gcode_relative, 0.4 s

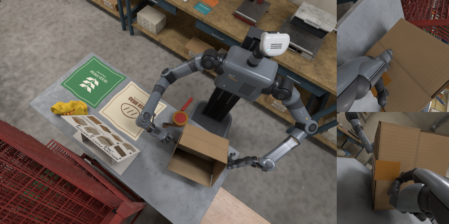R 546 -240 63, 8 57 -82, 12 81 57, 0, tips 35 77 94, 28 99 123, 6 40 64, -13 38 59. L 479 122 166, -19 -93 31, -63 36 69, 0, tips 58 -103 73, 31 -126 113, 6 -35 94, -20 -130 109. Base. Camera 906 -153 1299, -40 -13 -91, -44 89 7

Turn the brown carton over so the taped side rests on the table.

T1 G91 G1 X-0.1 Y0.9 Z3.7
T1 M100 (index) 0.3 3.6 -0.3
T2 G91 G1 X0.2 Y-0.2 Z4.1
T2 M100 (ring) 0.1 -4.0 -1.4
M100 (base) 0.0 0.0 -0.1
